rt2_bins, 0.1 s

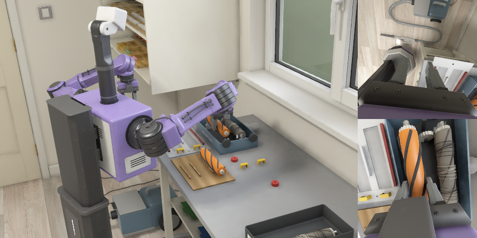R 599 13 82, 11 32 -94, 95 -33 0, 44. L 355 381 157, 0 0 -100, 94 -33 0, 42. Base. Camera -694 -1432 964, 55 74 -40, 79 -61 -6

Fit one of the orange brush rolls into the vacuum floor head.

0 128 129 127 128 128 128 173 128 128 128 128 128 128 141 128 128 128
